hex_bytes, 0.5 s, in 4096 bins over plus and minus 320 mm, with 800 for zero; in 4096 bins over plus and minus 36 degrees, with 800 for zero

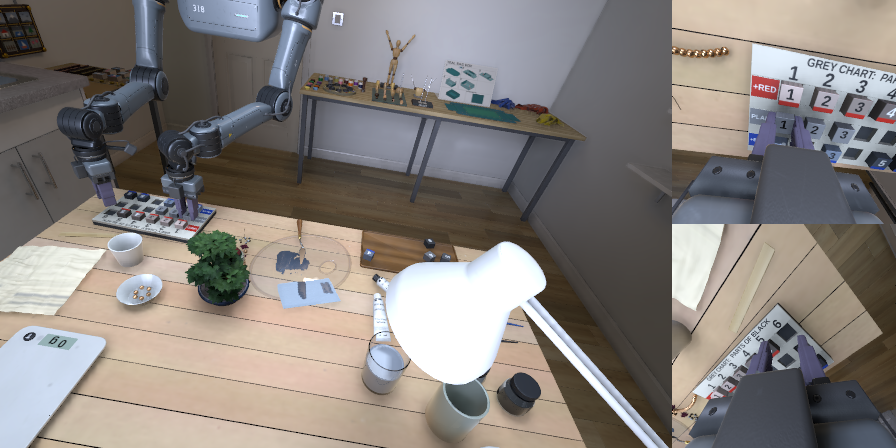R -575 544 744, -1 100 -1, -74 0 67, 38. L -362 581 759, 0 100 0, -99 0 15, 24. Base. Camera 616, 8 59 80, 99 -13 0

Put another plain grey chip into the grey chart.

8008008007FF80085597D7FF8007E2800800800952800800800
